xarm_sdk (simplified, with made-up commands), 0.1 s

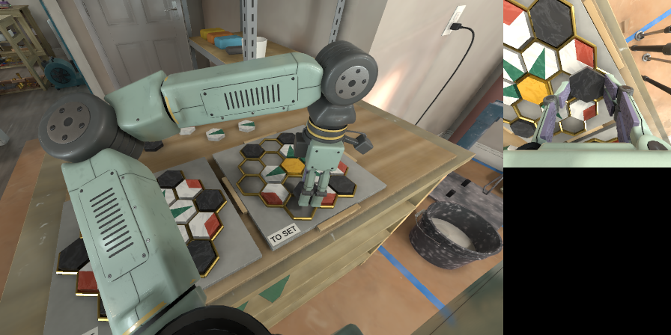R 442 -283 74, 1 -1 -100, -85 53 -1, 57. Base. Head -26 43. Camera 231 -36 418, 65 -32 -69, -44 -90 0
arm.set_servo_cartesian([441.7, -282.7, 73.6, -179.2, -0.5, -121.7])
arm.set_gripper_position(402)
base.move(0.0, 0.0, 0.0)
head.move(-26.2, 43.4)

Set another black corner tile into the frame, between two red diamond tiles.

arm.set_servo_cartesian([434.9, -264.9, 71.6, -179.8, 0.0, -118.2])
arm.set_gripper_position(348)
base.move(0.0, 0.1, 0.0)
head.move(-26.1, 43.4)
